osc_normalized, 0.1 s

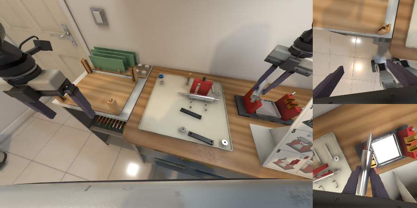R 485 -470 144, 1 1 -100, -73 -69 -1, 29. L 350 290 169, 0 0 -100, 0 -100 0, 128. Base. Camera 145 -2 491, 61 -1 -80, -2 -100 0

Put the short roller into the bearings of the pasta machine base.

[-0.004, -0.045, 0.000, -0.012, 0.002, -0.114, 1.00, 0.000, 0.000, 0.000, 0.000, 0.000, 0.000, -1.00, 0.000, 0.000, 0.000]
